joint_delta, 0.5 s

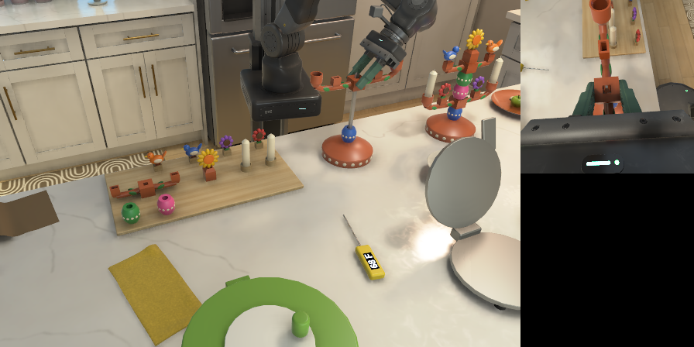R joints -29 35 77 -40 84 -62, 585 69 1136, 13 -66 -74, -98 -20 0, 34. Torso joints 488. Base. Camera 1571 -359 1613, -79 15 -59, 18 98 0

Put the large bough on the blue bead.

R500561566484403585490 B500500500
